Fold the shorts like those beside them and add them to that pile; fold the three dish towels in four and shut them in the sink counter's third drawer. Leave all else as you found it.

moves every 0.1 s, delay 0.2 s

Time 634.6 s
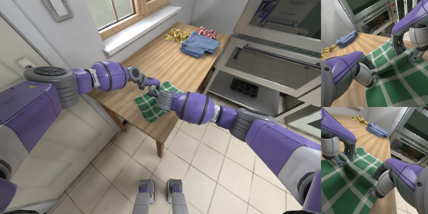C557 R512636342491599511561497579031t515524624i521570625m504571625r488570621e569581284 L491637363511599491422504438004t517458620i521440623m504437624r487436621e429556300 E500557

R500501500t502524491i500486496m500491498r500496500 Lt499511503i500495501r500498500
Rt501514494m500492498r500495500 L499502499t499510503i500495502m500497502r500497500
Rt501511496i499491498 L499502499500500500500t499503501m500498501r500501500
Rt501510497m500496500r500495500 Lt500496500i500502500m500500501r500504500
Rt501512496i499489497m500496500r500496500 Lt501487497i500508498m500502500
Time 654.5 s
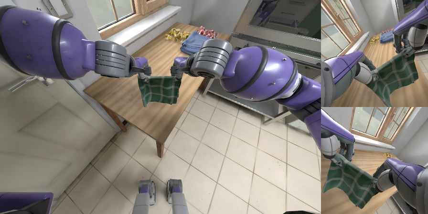C557 R514584339485598512488486598000t519545622i520560626m504557625r487553622e596555285 L484585338515598511488513402000t516456622i520441625m504442625r487447622e404517291 E500557

B492488536
B491486544
B489483552
B488481559
B487478565
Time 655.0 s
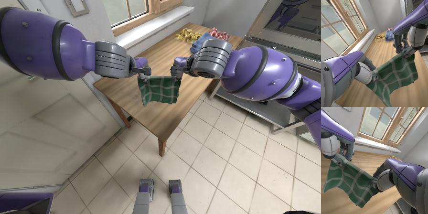C557 R514584339485598512488486598000t519545622i520560626m504557625r487553622e596555285 L484585338515598512488514402000t516456622i520441625m504442625r487447622e403518291 E500557

B486477569
L500500500 B485475575
B485474578
B484473580
B484472583
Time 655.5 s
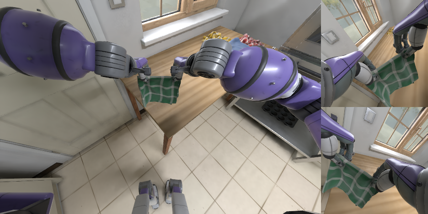C557 R514584339485598512488486598000t520545622i520560626m504557625r487553622e596555285 L484585338515598512488514402000t516456622i520441625m504442625r487447622e403518291 E500557

B484472585
B484472585
B483472583
B483472582
B485474578
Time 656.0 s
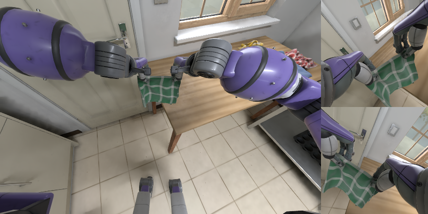C557 R514584339485598512488486598000t520545622i520560626m504556625r487553622e596555285 L484585338515598512488514402000t516456622i520441625m504442625r487447622e403518290 E500557

B485475577
B486476572
B487478567
B488480562
B488482555
